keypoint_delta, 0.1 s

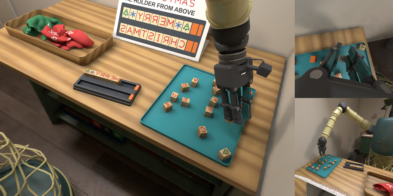R 250 433 355, 25 88 -41, -85 0 -52, 23. Base. Camera 523, 1 73 69, 100 -1 0

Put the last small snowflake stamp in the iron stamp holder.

R449488525501500504514499505 B500500500
